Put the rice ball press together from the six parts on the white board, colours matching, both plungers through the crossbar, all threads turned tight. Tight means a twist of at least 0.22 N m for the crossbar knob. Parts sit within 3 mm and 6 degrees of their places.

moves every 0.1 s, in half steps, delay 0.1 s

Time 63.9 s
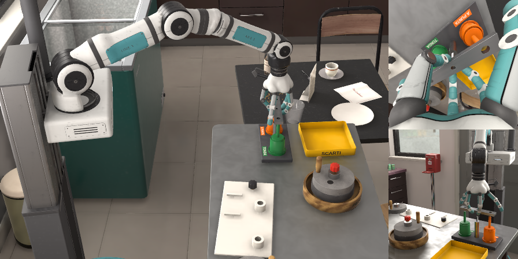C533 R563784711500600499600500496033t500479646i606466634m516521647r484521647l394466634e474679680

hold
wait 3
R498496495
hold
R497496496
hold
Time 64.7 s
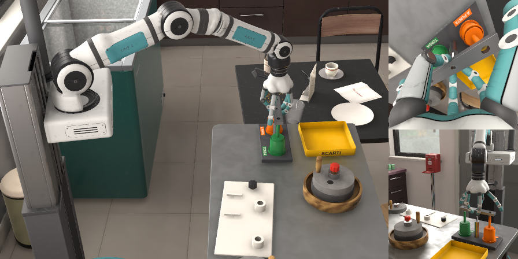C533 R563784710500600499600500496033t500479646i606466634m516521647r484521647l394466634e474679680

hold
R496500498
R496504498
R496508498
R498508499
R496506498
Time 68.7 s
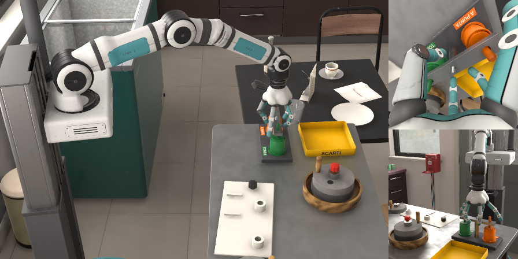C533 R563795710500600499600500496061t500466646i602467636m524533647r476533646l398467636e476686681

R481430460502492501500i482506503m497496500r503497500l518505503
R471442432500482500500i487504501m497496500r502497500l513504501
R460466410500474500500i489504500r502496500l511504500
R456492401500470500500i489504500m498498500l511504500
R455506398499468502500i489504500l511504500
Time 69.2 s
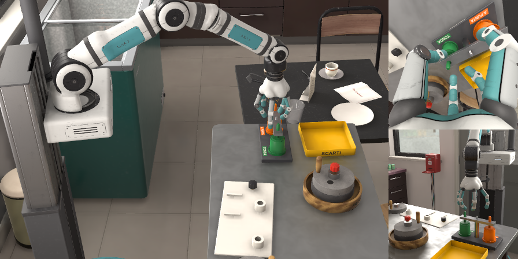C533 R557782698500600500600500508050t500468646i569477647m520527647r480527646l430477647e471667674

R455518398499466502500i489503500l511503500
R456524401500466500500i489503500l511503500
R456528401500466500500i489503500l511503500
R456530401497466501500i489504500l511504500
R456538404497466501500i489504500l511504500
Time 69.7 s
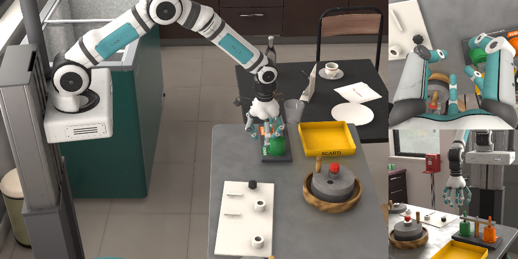C533 R546787671500600501592500538048t500468646i553482646m519526647r481525646l447482646e468657662

R459544407500466500500i489504500l511504500
R462552418500470500500i489504500l511504500
R468558433500478500500i489504500l511504500
R480552457498486499500m500499500r500501500
R491538479t500507498i494502498m495492497r506493497l506502498
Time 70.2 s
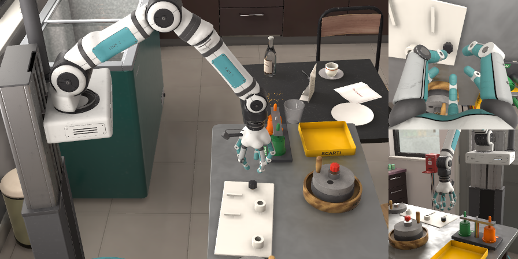C533 R536800649500600500578500562048t500468646i537488647m519526647r481525646l462488647e470659651

R497518494500498500500t500501500i499500500m500500499r500500501l501500500
Rt500499500i497501500m501501500l503501500
R497498501
Rm501502501
R498498499r500501500
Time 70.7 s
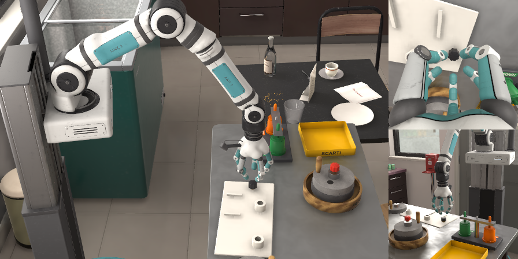C533 R535805646500600500576500565046t500469646i531490646m518524646r482525647l468490646e472662649

hold
hold
R500498500
hold
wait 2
R498512499
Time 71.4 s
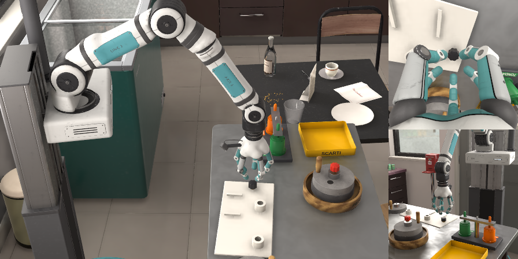C533 R535805646500600500576500565047t500469646i530490646m518525646r482526647l469490646e472662649

R497526501
R497542501
R498548499
R498542499
R498530499
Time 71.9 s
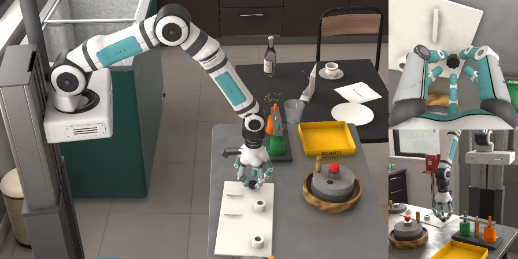C533 R535815647500600500576500565047t500469646i530490646m518525646r482526647l469490646e475668649

hold
R496504498
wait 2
Rt500501500m499499500r501498499l501500500
Rt500504500i496501500m497496500r503495499l504501500
Rt500508500i493502500m495493500r505492500l507502500
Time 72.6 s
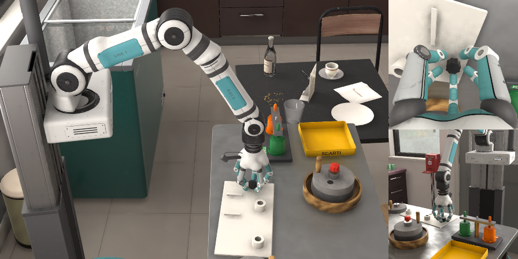C533 R535818646500600500576500565046t500469646i530490646m518525646r482525647l470490646e476671649

Rt500510500i490503500m494491500r507491500l510503500
Rt500509500i490503500m497496500r503496500l510503500
Rt500504500i496501500m497496500r503496500l504501500
Rt500499500i496501500m498497500r500499500l504501500
Rt500505497i492502496m494492495r506492495l507502496
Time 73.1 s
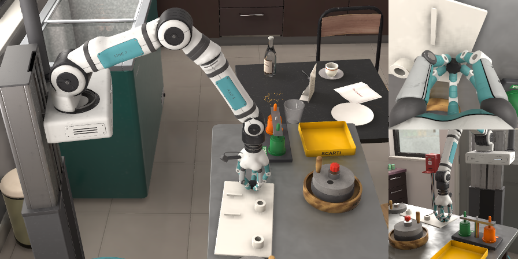C533 R535818646500600500576500565027t500479647i521493647m513518647r487517647l479493647e476671649

Rt500512494i484505491m490486490r511486490l516505491
Rt500516491i479507486m487482486r514481486l521507486
Ri480507487m488483488r513483488
Ri480506488l520506488
hold
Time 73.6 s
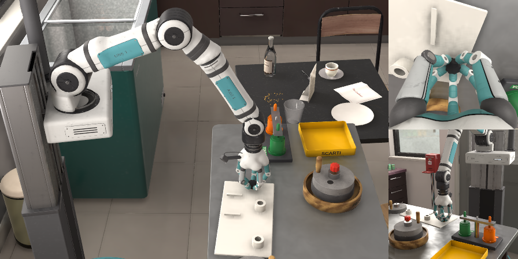C533 R535818646500600500576500565023t500480645i519494646m512515646r488515646l481494646e476671649

Rm487484488
hold
R498494499
R499480502
R502462505500498500500
R508442523500492500500
R517428541500484500500
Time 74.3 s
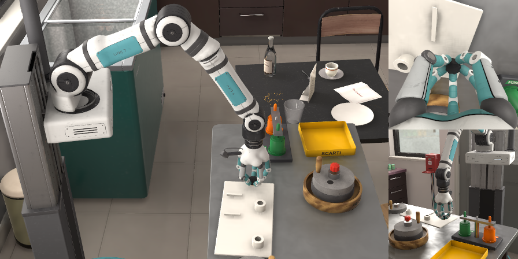C533 R535812648500600500576500566023t500480645i519494646m511515646r488515646l481494646e475669649

R522432555500474500500
R526442562500466500500
R526454562500464500500i480504488r514484488l520504488
R526458562500462500500
R526462562500462500500
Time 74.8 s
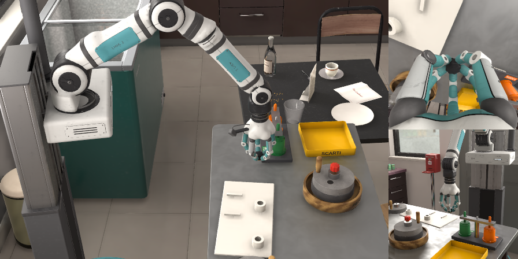C533 R542797663500600500555500583023t500480645i519494646m511515646r488515646l481494646e471661657

R528462563500462500500
R527466564500464500500
R527468564500464500500
R527468564502462501500
R528466563502462501500
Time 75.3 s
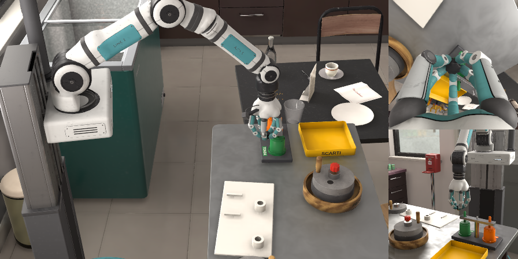C533 R550788681500600499523501597023t500480645i519494646m511515646r489515646l481494646e470662666

R527468564501464498500
R527470564501464498500
R528472565500462500500
R529478568500464500500
R529492568500470500500
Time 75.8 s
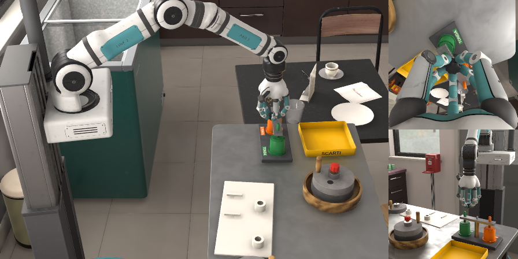C533 R558781699500600499488501599023t500480645i519494646m511515646r489515646l481494646e471667674

R526504562503476499500
R517516541503484499500
R507522517
R500516504500498500500
hold
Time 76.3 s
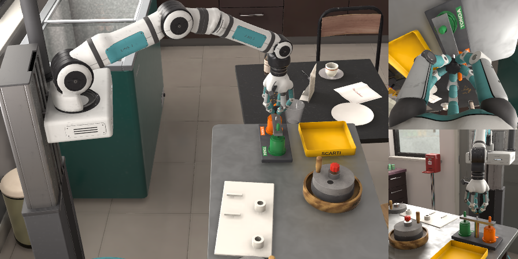C533 R563784710500600500473500596023t500480645i519494646m511515646r489515646l481494646e474678680

R498498499501500498500
hold
R497498496i479503488m487485489l521503488
hold
hold
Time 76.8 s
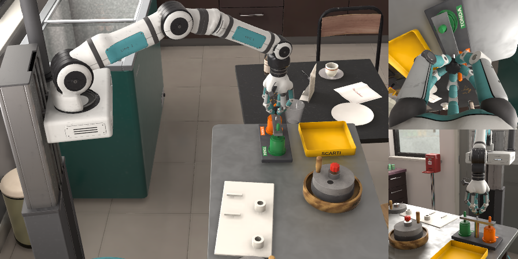C533 R563784711500600500473500596023t500480646i519494646m511515646r489515646l481494646e474679680

R497502496
R496506498
R496510498
R496508498
R497508496
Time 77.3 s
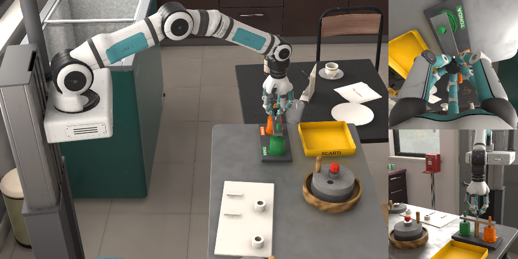C533 R563786711500600500473500596023t500480646i519494646m511515646r489515646l481494646e475679680

R497508496
R497508496
R497508496
R497508496
R496510498
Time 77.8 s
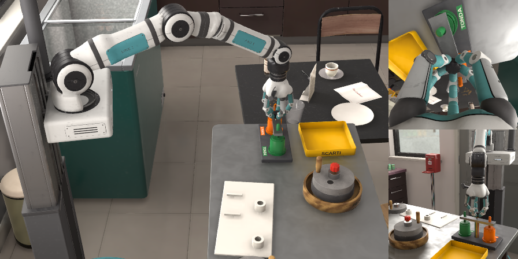C533 R563789710500600500473500596023t500480646i519494646m511515646r489515646l481494646e475681680

R496506498
R497496496
hold
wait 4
R497498496500518500500
R497498496500538500500
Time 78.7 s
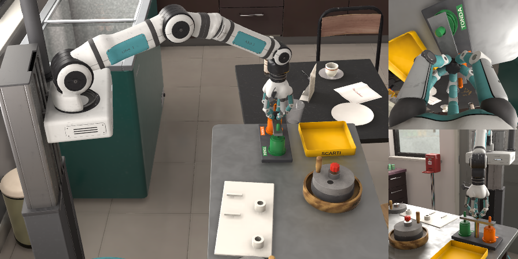C533 R563790711500600500473500596023t500480645i519494646m511515646r489515646l481494646e475682680

R497498496500568500500
R497498496500592500500
R497498496502604501500
R496498495502608501500
R496496495500608500500i479502488r514485489l521503488
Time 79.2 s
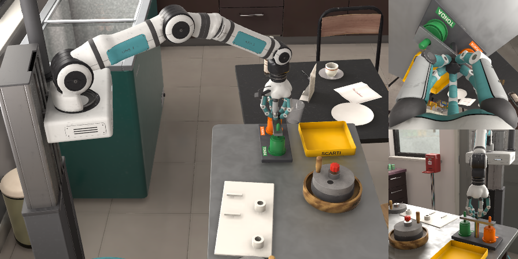C533 R563790711500600500536500593023t500480645i519494646m511515646r489515646l481494646e475682681

R496498495500608500500
R496498495500608500500
R496496495502608501500
R496496495502606501500
R496498495500606500500
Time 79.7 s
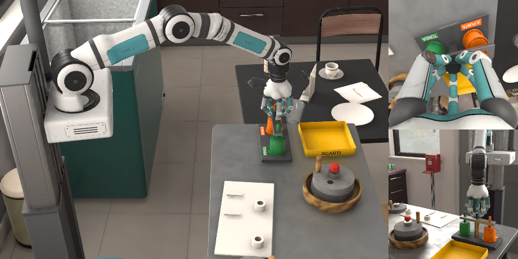C533 R563790710500600500598500521023t500481645i519494646m512515646r489516646l481494646e475682680

R496496498500608500500
R496496498500608500500
R496496498501608498500
R496496498501606498500
R496496498502606501500
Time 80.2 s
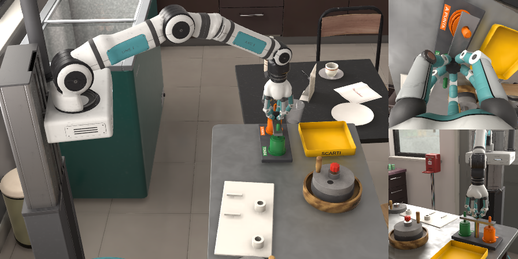C533 R563790710501600500572500431023t500480645i519493646m512515646r489516646l481494646e475681680

R496496498502606501500
R496496498500606500500i478503487m486486489r512484489l521502488
R496496498500606500500
R497496496500606500500
R497496496501606498500
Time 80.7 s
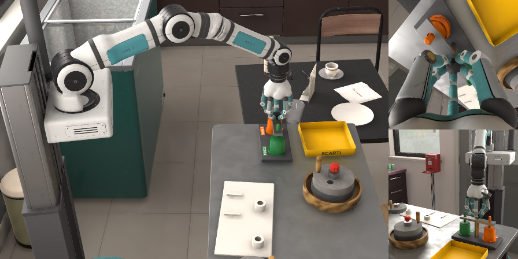C533 R563790710500600500483500401023t500480645i519493646m512515646r489515646l481494646e475682680

R496496498501606498500
R498496499500600500500
R499496497500564500500
hold
hold
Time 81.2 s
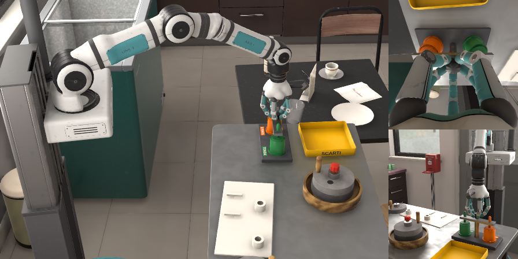C533 R562790710500600500415500448023t500480646i519493646m511515646r489515646l481493646e475682681

hold
Rt500508496i489502494m493493495r507492495l511501494
R497496496500498500500t500499500i499500500m500499500r501500500l501500500
Ri501500500m501500500r500501500l499500500
R499496497500496500500m500501500
R499498497500492500500t500500499i500500499m500501499r500500499l500500499
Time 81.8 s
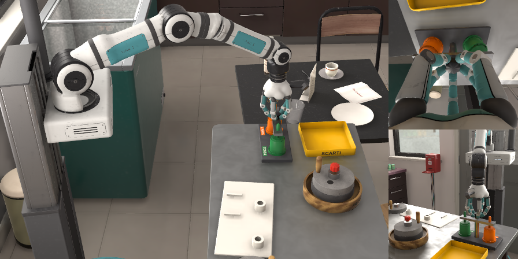C533 R562790710501600500415500448026t500478646i521493646m512516646r488516647l479493646e475681681

R496498498500482500500t500499499i501499499m500501499r500501499l500500499
R496498498500448500500t500495500i505498500m503504500r498504500l496498500
R498496499500414500500t500492500i507497500m505506500r496508500l493498500
R499496497500396500500t500494501i505498501r496506501l495498501
R497498496500392500500t500498501m503504501
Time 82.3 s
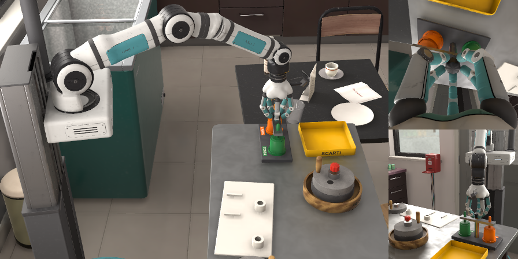C533 R563790710500600500439500421035t500473646i525492646m514520646r485520646l475492646e475682681

R496498498500392500500t500500501
R496498498500394500500
R498498499500394500500
R499498497500392500500
R497498496500392500500
